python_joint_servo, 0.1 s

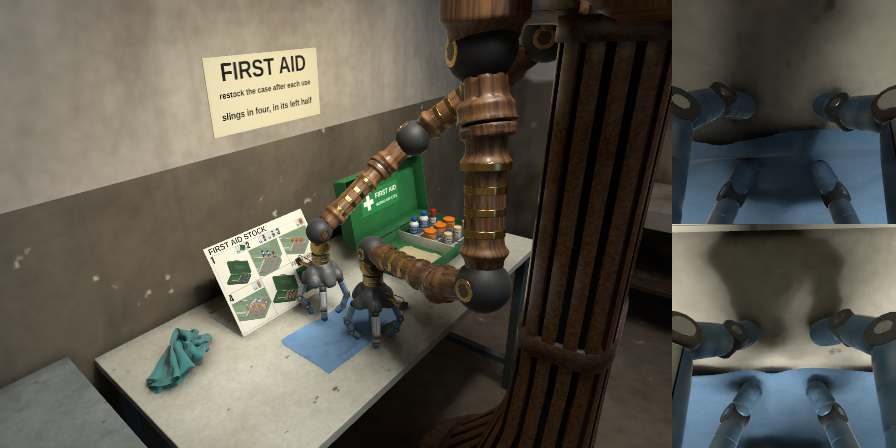R joints -7 53 -105 48 68 -56 -152, 593 130 818, 0 0 -100, -79 -62 0, 68, tips 0 -43 179, 44 0 179, 0 44 179, -44 0 179. L joints -45 -19 19 101 6 -83 -27, 385 154 818, 0 -1 -100, -61 79 -1, 77, tips 0 48 179, 48 0 179, 1 -49 179, -49 0 179. Torso joints 649. Base. Camera -231 1122 1678, 56 -73 -40, -81 -59 -5
right.servo_j([-0.115, 0.918, -1.832, 0.832, 1.190, -0.971, -2.653])
right.gripper.move(0.068)
right.move_thumb(0.000, -0.043, 0.179)
right.move_index(0.044, 0.000, 0.179)
right.move_middle(0.000, 0.044, 0.179)
right.move_ring(-0.044, 0.000, 0.179)
left.servo_j([-0.783, -0.327, 0.340, 1.763, 0.110, -1.446, -0.465])
left.gripper.move(0.077)
left.move_thumb(0.000, 0.048, 0.179)
left.move_index(0.048, 0.000, 0.179)
left.move_middle(0.001, -0.049, 0.179)
left.move_ring(-0.049, 0.000, 0.179)
torso.move(0.649)
base.move(0.000, 0.000, 0.000)

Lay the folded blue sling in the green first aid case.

right.servo_j([-0.114, 0.916, -1.840, 0.838, 1.178, -0.971, -2.637])
right.gripper.move(0.059)
right.move_thumb(0.000, -0.038, 0.179)
right.move_index(0.040, 0.000, 0.179)
right.move_middle(0.000, 0.039, 0.179)
right.move_ring(-0.039, 0.000, 0.179)
left.servo_j([-0.783, -0.320, 0.342, 1.753, 0.108, -1.446, -0.469])
left.gripper.move(0.068)
left.move_thumb(0.000, 0.042, 0.179)
left.move_index(0.043, 0.000, 0.179)
left.move_middle(0.000, -0.044, 0.179)
left.move_ring(-0.044, 0.000, 0.179)
